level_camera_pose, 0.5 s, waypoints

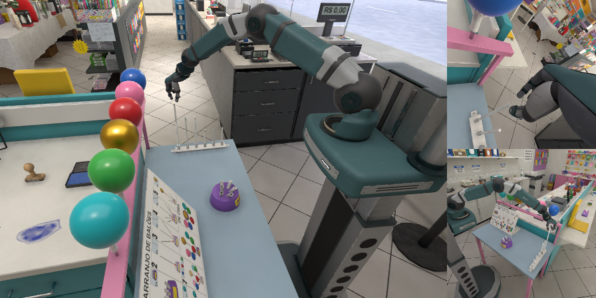R -222 502 1058, 0 100 0, -77 0 64, 11, tips 15 29 124, 15 65 125, 6 43 74. Base. Camera 673, 2 60 80, 100 -3 0
R445625515500600500423500564011t500500500i500500500m500500500 B500500500

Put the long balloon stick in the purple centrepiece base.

R445630514500600500423500564009t500503499i500497499m500500499
